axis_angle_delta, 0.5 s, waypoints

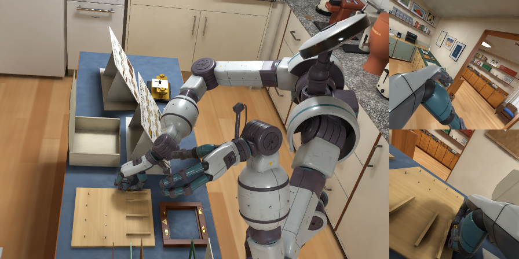R 665 121 12, 8 3 -100, 96 27 9, 1, tips 24 43 133, 27 74 135, 8 54 93. L 470 636 609, 90 3 -44, -2 -99 -11, 119, tips 21 14 152, 30 -130 154, 6 -130 154. Base. Camera 417 1549 1396, 1 -81 -58, -98 -12 15

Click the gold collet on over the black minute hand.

right position: 0.0 0.0 0.0; gripper: 0.0; thumb: 0.0 0.1 -0.1; index: 0.0 -0.2 0.0; middle: 0.1 0.0 -0.4
left position: 0.0 0.0 0.0
base: 0.0 0.0 0.0
